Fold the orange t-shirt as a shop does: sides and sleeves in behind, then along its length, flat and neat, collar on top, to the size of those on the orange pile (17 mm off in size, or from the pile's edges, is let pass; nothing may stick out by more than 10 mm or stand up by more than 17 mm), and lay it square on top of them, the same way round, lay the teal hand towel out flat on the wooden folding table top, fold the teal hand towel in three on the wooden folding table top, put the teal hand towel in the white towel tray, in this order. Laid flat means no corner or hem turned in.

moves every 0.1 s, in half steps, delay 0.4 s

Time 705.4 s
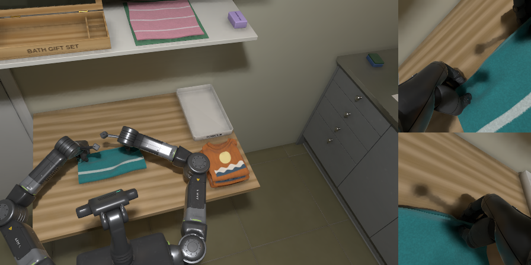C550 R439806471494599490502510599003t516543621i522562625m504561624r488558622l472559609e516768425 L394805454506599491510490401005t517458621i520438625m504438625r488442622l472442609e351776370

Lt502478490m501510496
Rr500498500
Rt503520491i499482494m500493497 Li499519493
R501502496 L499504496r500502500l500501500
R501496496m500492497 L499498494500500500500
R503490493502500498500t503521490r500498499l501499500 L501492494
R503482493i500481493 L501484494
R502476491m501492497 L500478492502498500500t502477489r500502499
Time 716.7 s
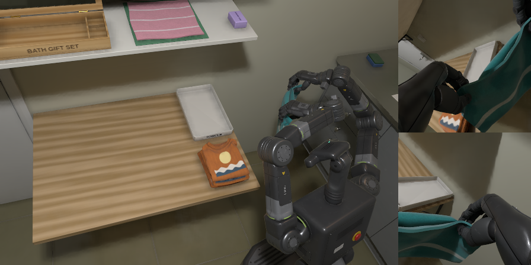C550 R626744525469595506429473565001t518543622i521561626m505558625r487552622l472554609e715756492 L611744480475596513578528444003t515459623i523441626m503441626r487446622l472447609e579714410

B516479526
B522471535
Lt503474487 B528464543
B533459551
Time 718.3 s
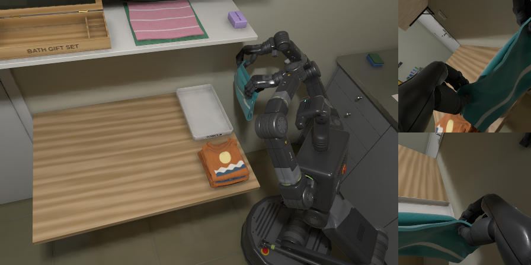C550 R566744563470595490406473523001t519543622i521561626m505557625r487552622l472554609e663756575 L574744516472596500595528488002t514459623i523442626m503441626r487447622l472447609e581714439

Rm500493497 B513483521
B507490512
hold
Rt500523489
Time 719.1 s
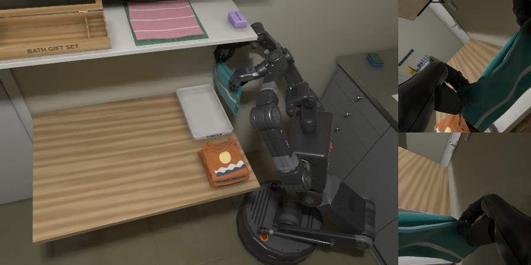C550 R542744568472595485404473507001t519543622i521561626m504557625r487552622l472554609e632756598 L558744523472596495596528504002t513459623i523442626m503441626r487447622l472447609e577713449

Rr500499500
Rt500524488
hold
hold
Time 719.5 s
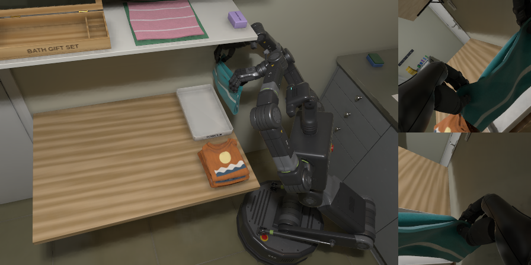C550 R542744568472595485404473507001t519543622i521561626m504557625r487552622l472554609e633756598 L558744523472596495596528504002t513459623i523442626m503441626r487447622l472447609e577714449

R495502497 L497504497
R491508496 L493508495
R486514493500498500500 L489514494500498500500
R486516493 L488516492
R484520493 L488520492
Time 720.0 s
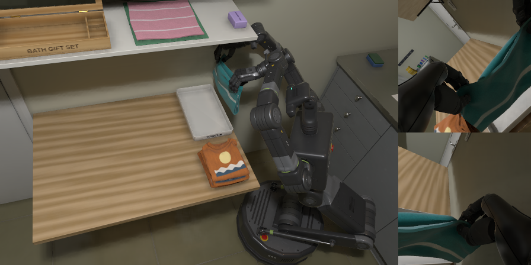C550 R543744568472595485404473507001t519543622i521561627m504557625r487552622l472554609e633756598 L558744523472596495596528504002t513459623i523442626m503441626r487447622l472447609e577714449

R484522493 L488520492
R484522493500498500500 L487522495502498500500
R484524493 L489524494
R485526495 L489526494
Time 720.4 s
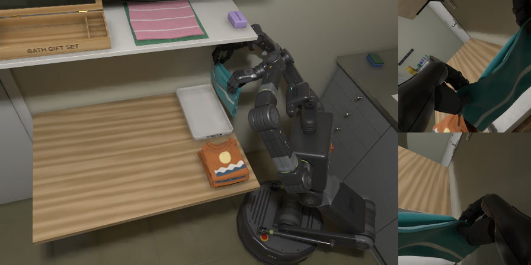C550 R540746567472595485404473507001t519543622i521561627m504557625r487552622l472554609e632757598 L556747522472596495596528505002t513459623i523442626m503441626r487447622l472447609e575715449

R487528495502498500500 L489528494500498500500
R489530494m501492497 L490530494
R488532492502498498500 L490534494502498498500
R490534494 L490534492e485512497
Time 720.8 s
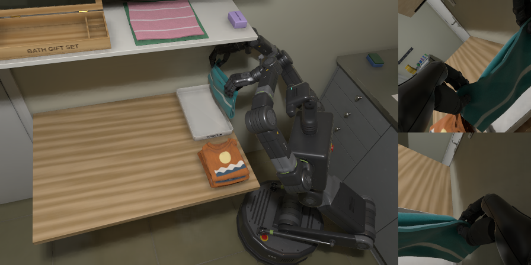C550 R537751567472595485404473506001t519543622i521561627m504557625r487552622l472554609e630760598 L553751522473596495596528506002t513459623i523442626m503441626r487447622l472447609e572717448

R490534494502500498500l500499500 L490536494502498498500e487512499
R493534495502500498500 L495534495502498498500m501511495
R495532495 L497532497
R499530496502500498500 L499530496502500498500
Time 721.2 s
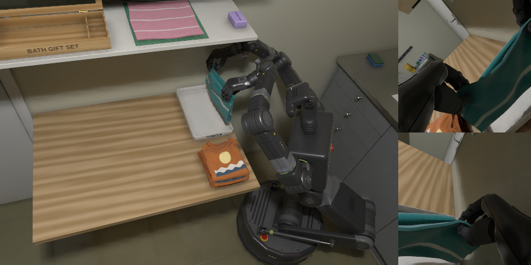C550 R534757566473595485404473505001t519543622i521561627m504556625r487552622l472554609e630762598 L551757521473596495596527507002t513459623i523442626m503441626r487447622l472447609e569719448

R503528497502500498500 L503528497
R508526498 L505526497501502496500
R510524500500500498500 L508522498
R511518502500502498500 L508520500
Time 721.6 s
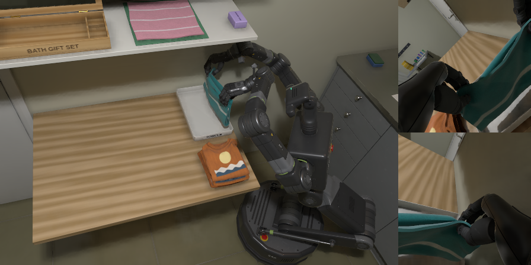C550 R532765565475596486403475504000t520543622i522561627m505556625r487552622l472553609e629765599 L550765520475597496596526508002t513459623i523442626m503441626r487447622l472447609e567721447

R511516502502502498500 L510518500502500498500
R510514500502500498500 L510516500
R510514500502500498500 L510512498
R510510500 L508510500
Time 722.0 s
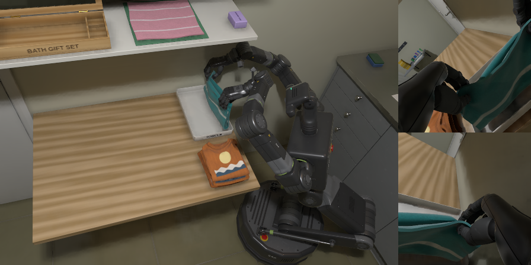C550 R533771565476596486403477504000t520543622i522561627m505556625r487552622l472553609e631768600 L550770520477597497597524507002t513459623i523442626m503441626r487447622l472447609e565724447

R511508502 L508510500500502498500
R510506500500500498500 L508508500
R508504500 L508506498
R506502499 L506502499502500500500
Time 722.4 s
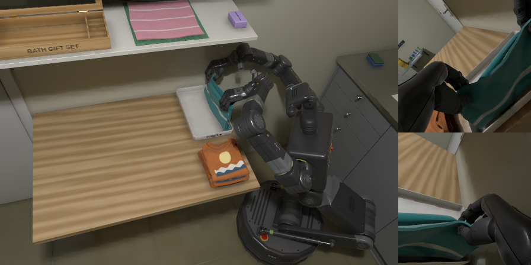C550 R535774566478597487403478505001t520543622i522561627m505556625r487552622l472553609e633769601 L552774521478597497597523507002t513459623i523442626m503441626r487447622l472447609e564725448

hold
hold
hold
hold
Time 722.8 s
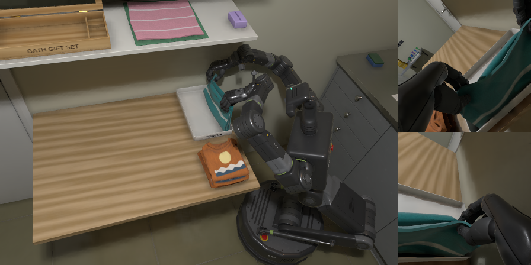C550 R537776567479597487402479505001t520543622i522561626m505556625r487552622l472553609e635770601 L553776522478598497597522506002t513459623i523442626m503441626r487447622l472447609e564726449

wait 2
R497500497502502500500 L499500494
R495502495 L494502493500500498500
R490504492502502498500 L490506492
R488506492 L486508493502500498500
R486510493502500498500 L486510493502500498500
R486512493502502498500 L484510491502500498500e492504490
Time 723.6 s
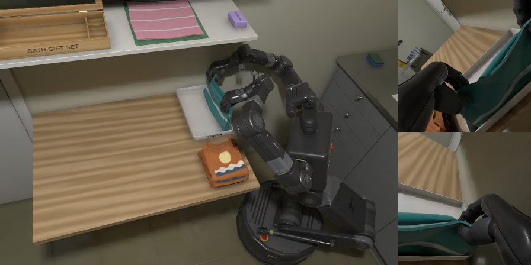C550 R537776567479597487402479505001t520543622i522561626m505556625r487552622l472553609e635770601 L553776522478598498597522506002t513459623i523442626m503441626r487447622l472447609e564726449

R484512491503502497500 L482512492502500498500
R481512490 L479514490502500498500
R479516490502500498500 L477518489501502496500
R476520491501502496500 L475518489501502496500
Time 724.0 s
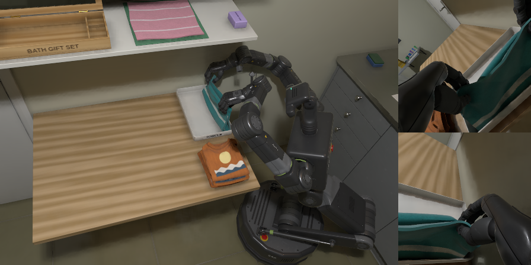C550 R535778566480597488402481506001t519543622i522561626m505556625r487552622l472553609e632770601 L551778521480598498598520506002t513459623i523442626m503441626r487447622l472447609e562728448

R473520489 L471520488
R471522488503500495500 L471524488501500496500
R471524488 L468526486503500495500
R471526488501502496500 L468526486503500495500
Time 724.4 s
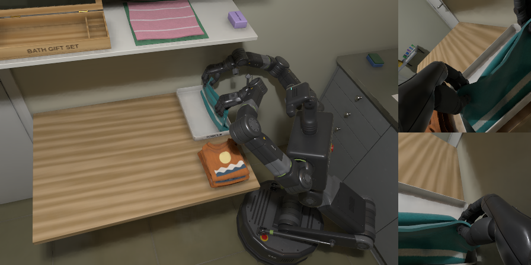C550 R531781565482598489402482507001t519543622i522561626m505556625r487552622l472553609e629771599 L547781519482598499598518506002t513459623i523442626m503441626r487447622l472447609e559729445

R471526488501502496500 L470526486503500495500
R473526489503502495500 L471524488503502495500
R475524489503500495500 L473524489503502493500
R475524489503502493500 L473524489503500493500
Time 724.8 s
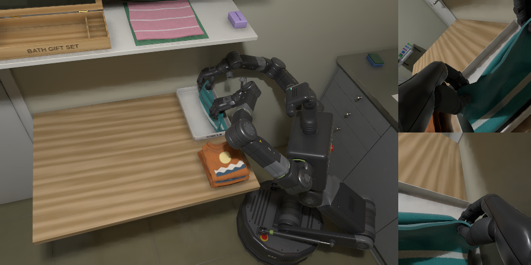C550 R525786563485598490401485507001t519543622i522561626m505556625r487552622l472553609e624772597 L541786517485599500599515505002t513459623i523442626m503441626r487447622l472447609e556732442

R476522491502502491500 L475524489503500493500
R477522491502500491500i498479492 L477522489503500493500e488516484
R480518492503500493500e473496481 L479520490503502493500e491514486
R484518491503500495500 L482518492503500493500
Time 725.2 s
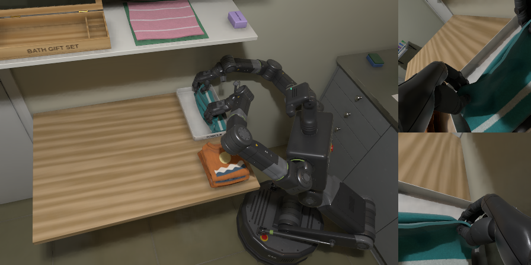C550 R520792561488599492401488508001t519543622i522561626m505556625r487552622l472553609e618773594 L535792515488599502599512505002t513459623i523442625m503441626r487447622l472447609e552737438

R484512493503502495500 L484514491503500493500
R488516492503502493500 L486516491503500493500
R487514495i500478492 L486514493503500493500
R489510494503500495500 L489512494
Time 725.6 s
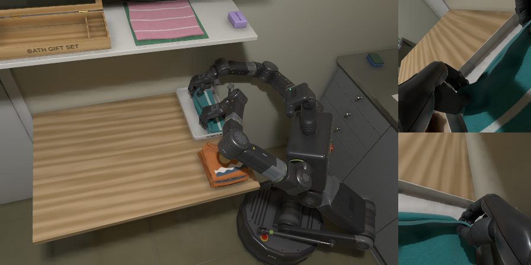C550 R516797560494600493400494508001t519543623i520561626m505556625r487552622l472553609e613773590 L531797514493600503600507505002t513459623i523442625m503441626r487447622l472447609e550740435

R491508496r500499500 L492508493501500496500
R495506495502500498500t500526487m500492496 L495508495
hold
R500500498 L500502498
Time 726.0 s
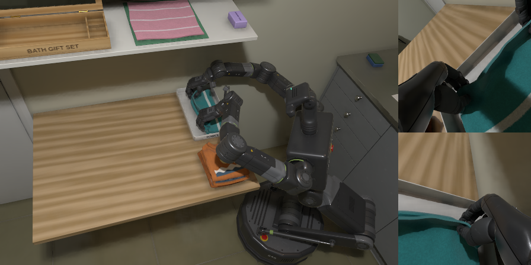C550 R513800559497600495400498509001t519543623i521561627m505556625r487552622l472553609e610772587 L528800513497600505600502505002t513459623i523442625m504441626r487447622l472447609e548743433

R500498498l500499500
hold
hold
R500498498500500498500t499523489i498480492m500493496l500501500 L500498498t505476489i497516494m501510496l500499500
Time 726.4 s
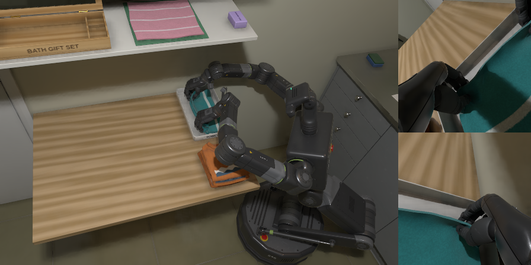C550 R511802559499600495400499509001t520542623i522560627m504556625r487551622l472553609e608773586 L526802512499600505600500505002t513459623i523442625m504441626r487447622l472447609e547744432

R499496496t497512495i498487495m500497498r500504500l500504500 L498498498500502498500t503488496i497509497m501506498r501498500l500496500
R499496494t496497501i499496498m500502500r500508500l501506500 Lt502501500i498501499m500501499r501494500l500494500
R497496495500498500500t496493501i499498498m500502500l499507500 L498498498t501505501i499499500m500499499r501494500l500494500
Rt496490502i500500499m500504500r500507500l500508500 L498498498t501508501i499497500m500497499r500493499l500493500
R497496497t497493501i499499499r500503500l500504500 L496498499t501506501i499498500r500497500l500496500
